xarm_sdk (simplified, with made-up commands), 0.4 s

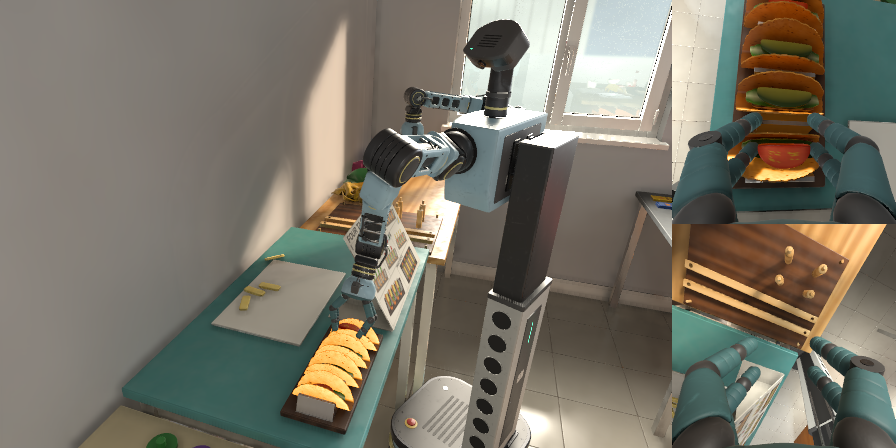R 454 -199 1147, 0 0 -100, -67 -74 0, 53, tips 19 -35 131, 19 35 131, -19 35 131, -19 -35 131. L 115 515 913, -12 47 -88, 89 44 12, 46, tips 19 32 131, 19 -30 131, -19 -36 131, -19 37 131. Base. Camera -494 1212 1629, 62 -66 -42, -72 -69 1
right.set_servo_cartesian([454.2, -198.9, 1147.4, -179.8, 0.2, -42.0])
right.set_gripper_position(407)
right.move_thumb(18.6, -35.0, 131.0)
right.move_index(18.6, 34.7, 131.1)
right.move_middle(-18.6, 34.6, 131.0)
right.move_ring(-18.6, -35.1, 131.2)
left.set_servo_cartesian([115.3, 514.8, 913.5, 172.4, -27.9, 120.0])
left.set_gripper_position(350)
left.move_thumb(18.6, 31.8, 131.3)
left.move_index(18.6, -30.4, 131.4)
left.move_middle(-18.6, -36.2, 131.2)
left.move_ring(-18.6, 36.7, 131.1)
base.move(0.0, 0.0, 0.0)

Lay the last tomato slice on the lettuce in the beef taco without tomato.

right.set_servo_cartesian([454.0, -199.1, 1147.4, -179.9, 0.2, -42.0])
right.move_thumb(18.6, -35.3, 131.0)
right.move_index(18.6, 34.6, 131.1)
right.move_middle(-18.6, 34.5, 131.1)
right.move_ring(-18.6, -35.4, 131.2)
left.set_servo_cartesian([115.0, 515.1, 908.9, 172.4, -27.9, 119.9])
left.set_gripper_position(346)
left.move_thumb(18.6, 31.7, 131.3)
left.move_index(18.6, -30.1, 131.3)
left.move_middle(-18.6, -32.2, 131.0)
left.move_ring(-18.6, 32.5, 130.9)
base.move(-0.1, 0.2, 0.0)
